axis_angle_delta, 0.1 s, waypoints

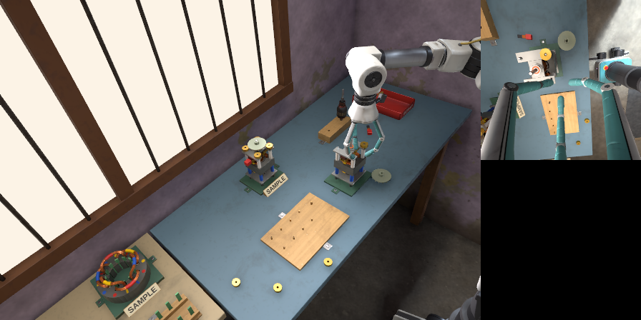R 498 -172 199, 1 0 -100, -78 62 -1, 38, tips 0 -25 199, 22 13 199, -22 13 200. Base. Camera 81 602 1004, 59 -43 -68, -69 -71 -15

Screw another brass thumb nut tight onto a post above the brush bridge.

position: -3.0 8.4 -4.0; rotation: 0.67 0.67 0.34 0.7; thumb: 0.0 0.0 0.0; index: 0.0 0.1 0.0; middle: 0.0 0.0 0.0
base: 0.0 0.0 0.0
